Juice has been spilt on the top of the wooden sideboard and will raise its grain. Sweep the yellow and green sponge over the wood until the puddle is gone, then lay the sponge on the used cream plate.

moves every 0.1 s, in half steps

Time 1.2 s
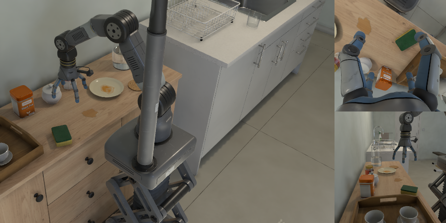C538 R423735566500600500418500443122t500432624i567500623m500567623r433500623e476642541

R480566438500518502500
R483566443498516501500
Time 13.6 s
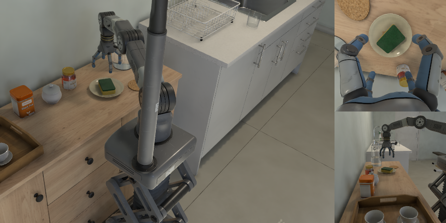C538 R451743642500600500408500461111t500438623i562500623m500562623r438500623e482678582

hold
hold
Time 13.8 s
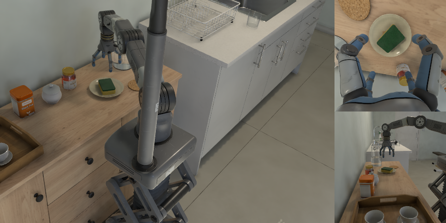C538 R451742642500600500408500461111t500438623i562500623m500562623r438500623e482677582

hold
hold
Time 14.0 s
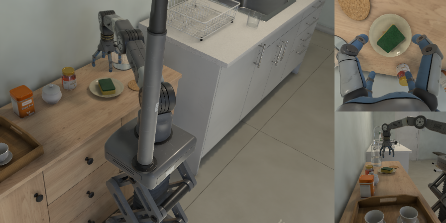C538 R451742642500600500408500461111t500438623i562500623m500562623r438500623e482677582

hold
hold
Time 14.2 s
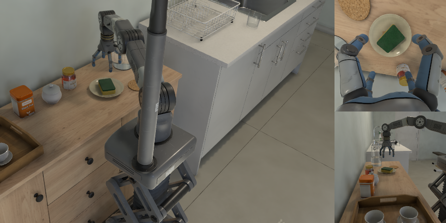C538 R451742642500600500408500461111t500438623i562500623m500562623r438500623e482677582

hold
hold
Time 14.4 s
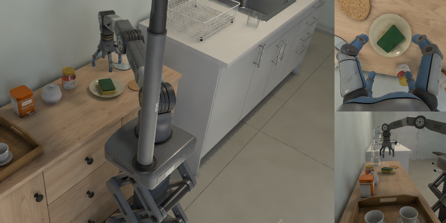C538 R451742642500600500408500461111t500438623i562500623m500562623r438500623e482677582

hold
hold
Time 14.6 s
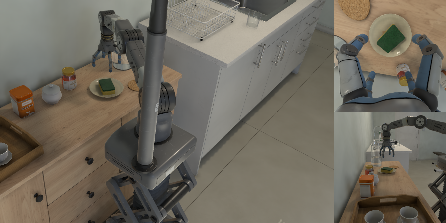C538 R451742642500600500408500461111t500438623i562500623m500562623r438500623e482677582

hold
hold
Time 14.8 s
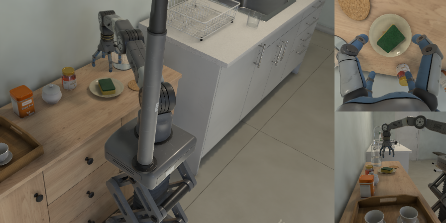C538 R451742642500600500408500461111t500438623i562500623m500562623r438500623e482677582

hold
hold
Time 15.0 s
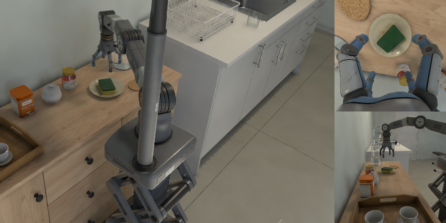C538 R451742642500600500408500461111t500438623i562500623m500562623r438500623e482677582

hold
hold
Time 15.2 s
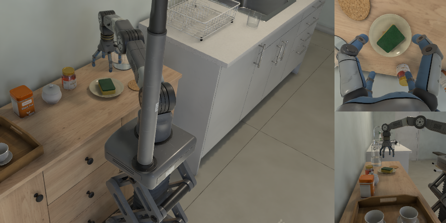C538 R451742642500600500408500461111t500438623i562500623m500562623r438500623e482677582

done
